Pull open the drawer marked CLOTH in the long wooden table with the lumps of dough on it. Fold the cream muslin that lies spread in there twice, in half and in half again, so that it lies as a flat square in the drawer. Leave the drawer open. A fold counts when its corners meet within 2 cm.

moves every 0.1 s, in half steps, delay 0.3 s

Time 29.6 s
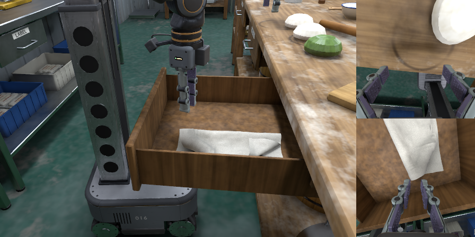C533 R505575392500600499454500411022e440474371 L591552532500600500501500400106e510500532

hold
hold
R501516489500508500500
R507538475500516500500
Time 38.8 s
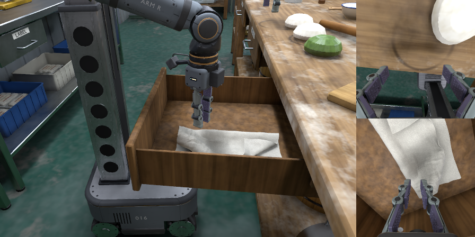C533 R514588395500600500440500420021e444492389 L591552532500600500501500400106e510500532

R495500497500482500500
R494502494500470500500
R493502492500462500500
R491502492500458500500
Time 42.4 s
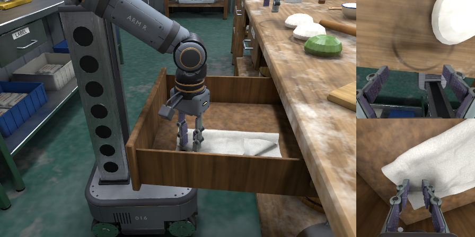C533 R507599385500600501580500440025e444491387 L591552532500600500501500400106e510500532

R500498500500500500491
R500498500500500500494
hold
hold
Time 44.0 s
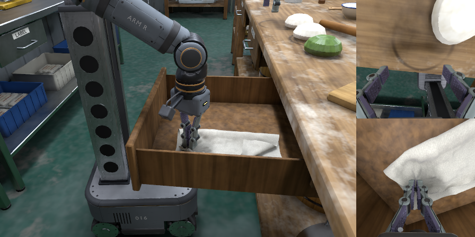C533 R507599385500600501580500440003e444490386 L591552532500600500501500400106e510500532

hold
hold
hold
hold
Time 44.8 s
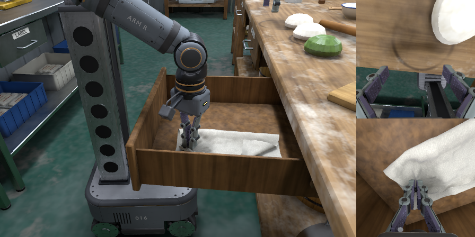C533 R507599385500600501580500440003e444490386 L591552532500600500501500400106e510500532

hold
hold
hold
hold
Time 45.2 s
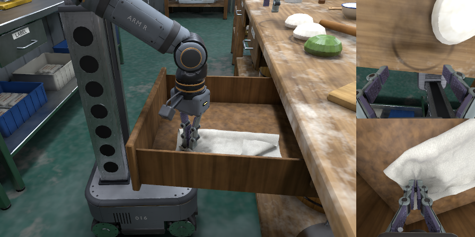C533 R507599385500600501580500440003e444490386 L591552532500600500501500400106e510500532

hold
hold
hold
hold
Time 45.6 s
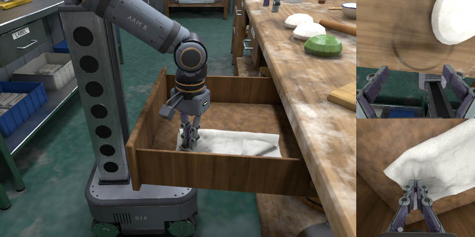C533 R507599385500600501580500440003e444490386 L591552532500600500501500400106e510500532

hold
hold
hold
hold
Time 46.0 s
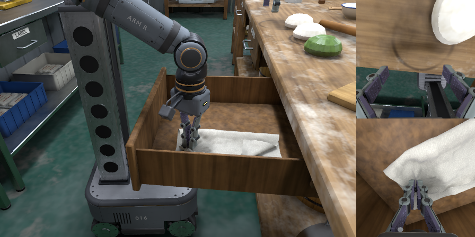C533 R507599385500600501580500440003e444490386 L591552532500600500501500400106e510500532

hold
hold
hold
hold
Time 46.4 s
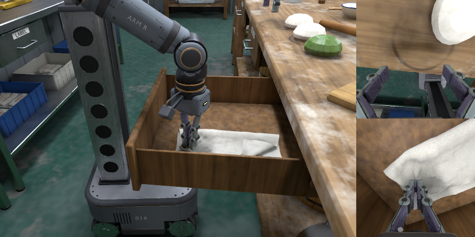C533 R507599385500600501580500440003e444490386 L591552532500600500501500400106e510500532

hold
hold
hold
hold
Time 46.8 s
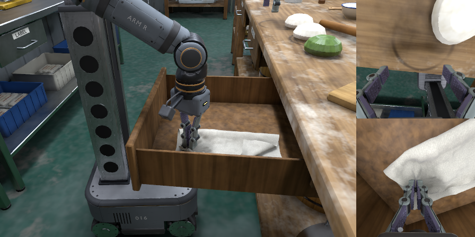C533 R507599385500600501580500440003e444490386 L591552532500600500501500400106e510500532

hold
hold
hold
hold
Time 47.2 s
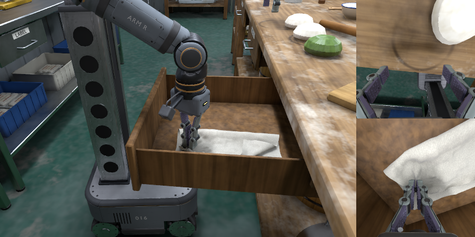C533 R507599385500600501580500440003e444490386 L591552532500600500501500400106e510500532

R499496504493500504500
R501490508486500509500
R504482511480500515500
R506476513474500519500
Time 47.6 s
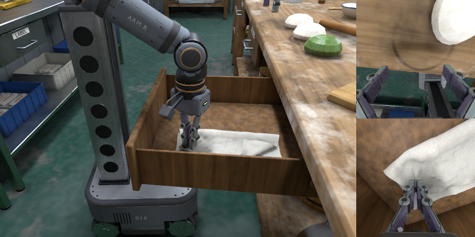C533 R507599385499600499580500440003e444491387 L591552532500600500501500400106e510500532

R509474514469500520500
R512472517467500523500
R512472519467500523500
R515472520467500523500
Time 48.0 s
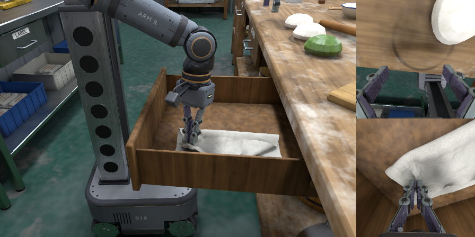C533 R508596387489598486580500440003e446496395 L591552532500600500501500400106e510500532

R514474523466500524500
R514474525466500524500
R514474525467500523500
R514476523471500522500
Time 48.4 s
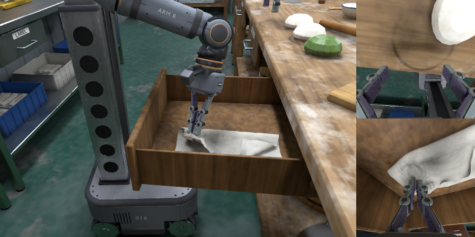C533 R511591391474590464580500440003e452503409 L591552532500600500501500400106e510500532

R512480517476500518500
R508484512483500514500
hold
R499496503
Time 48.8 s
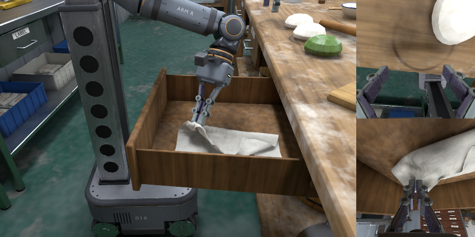C533 R514587394463579450580500440003e460507421 L591552533500600500501500400106e510501532

hold
hold
R496502495506500494500
R493508490513500489500
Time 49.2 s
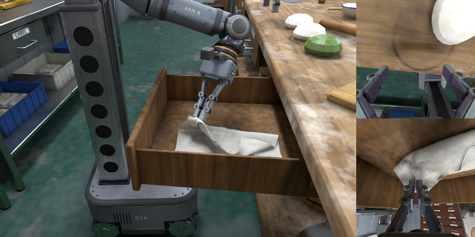C533 R514586395461576448580500440003e462507424 L591552532500600500501500400106e510501532

R486514481524500482500
R479518475531500478500
R479520473536498474500
R479520473537498471500
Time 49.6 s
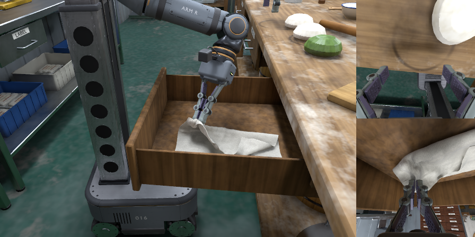C533 R513588393467583456580500440003e459507419 L591552533500600500501500400106e510501532

R481520474537500471500
R482520476536500474500
R482524476533500477500
R482526476529500480500
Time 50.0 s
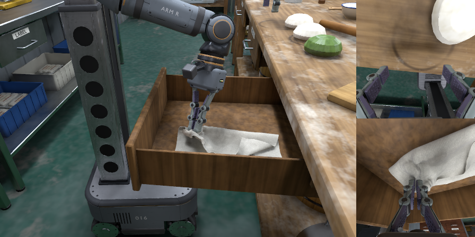C533 R509591389481594473581499441003e448500403 L591552532500600500501500400106e510500532

R485524480524500482500
R488518483519500486500
R493510490512500490500
hold
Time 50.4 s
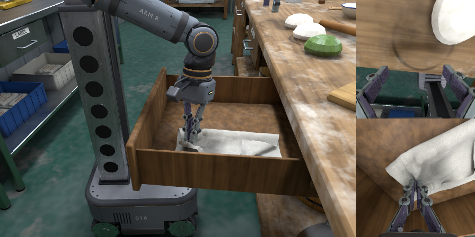C533 R507596385493599490581500441003e444492390 L591552532500600500501500400106e510500532

hold
hold
R498498501500500500519
hold
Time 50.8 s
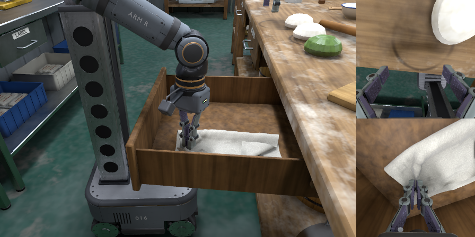C533 R506598383498600495580499441003e443490386 L591552532500600500501500400106e510500532

hold
hold
hold
hold
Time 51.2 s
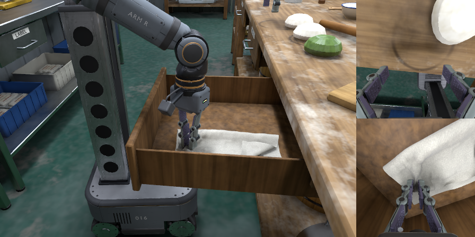C533 R506598383498600496580499441022e443490386 L591552532500600500501500400106e510500532

R498496501500502500490
R498488501500508500500
R498478501500516500500
R501470502500528500508
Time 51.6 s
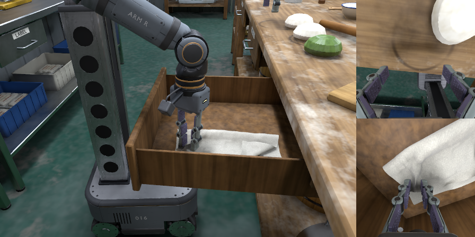C533 R506598383498600496580499440022e443490386 L591552532500600500501500400106e510500532

R503468501499536498500
R502476499499540498500
R500486500501542497500
R500492500502542499500
